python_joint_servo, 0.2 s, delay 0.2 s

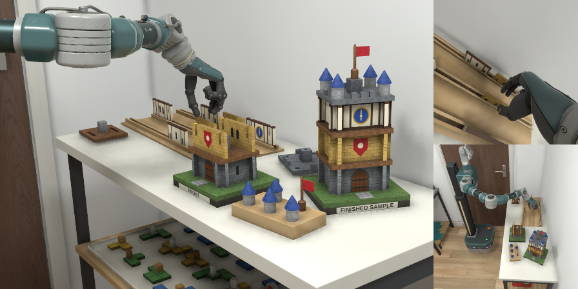R joints 84 41 -90 79 59 -59 51, 699 -185 80, 0 1 -100, 100 -6 0, 27, tips 15 26 124, 24 68 126, 7 68 125, -10 40 66, -22 39 59. Torso joints 611. Base. Camera -111 -1461 438, 53 80 -28, 83 -56 -4
arm.servo_j([1.472, 0.720, -1.577, 1.386, 1.024, -1.023, 0.887])
arm.gripper.move(0.027)
arm.move_thumb(0.015, 0.026, 0.124)
arm.move_index(0.024, 0.068, 0.126)
arm.move_middle(0.007, 0.068, 0.125)
arm.move_ring(-0.010, 0.040, 0.066)
arm.move_little(-0.022, 0.039, 0.059)
torso.move(0.611)
base.move(0.000, 0.000, 0.000)

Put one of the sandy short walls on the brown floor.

arm.servo_j([1.443, 0.717, -1.581, 1.378, 1.000, -0.997, 0.898])
arm.gripper.move(0.015)
arm.move_thumb(0.015, 0.031, 0.124)
arm.move_index(0.024, 0.060, 0.125)
arm.move_middle(0.006, 0.063, 0.125)
arm.move_little(-0.021, 0.039, 0.059)
